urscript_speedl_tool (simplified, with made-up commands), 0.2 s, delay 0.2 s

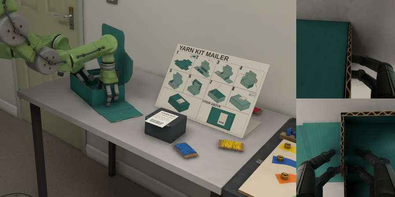R -148 623 1403, 1 100 1, -55 0 83, 43, tips 18 -31 148, 18 28 148, -18 11 137, -18 -11 137. L -279 622 1603, 45 86 24, -55 5 83, 5, tips 18 11 127, 18 -11 126, -18 -11 128, -18 10 126. Base. Camera 642, 2 40 92, 100 -5 0

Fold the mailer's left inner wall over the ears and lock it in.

right: speedl(in_tool([-0.004, 0.005, -0.159, 0.00, 0.00, 0.00]), a=5)
right: rq_move(159)
right: set_thumb([0.000, 0.035, -0.002])
right: set_index([0.000, -0.027, -0.005])
right: set_middle([0.000, 0.006, -0.011])
right: set_ring([0.000, -0.006, -0.010])
left: speedl(in_tool([-0.001, 0.000, 0.002, 0.00, 0.00, 0.00]), a=5)
left: rq_move(255)
left: set_thumb([0.000, 0.000, 0.000])
left: set_index([0.000, 0.000, 0.000])
left: set_middle([0.000, 0.000, 0.000])
left: set_ring([0.000, 0.000, 0.000])
set_base([0.000, 0.000, 0.00])
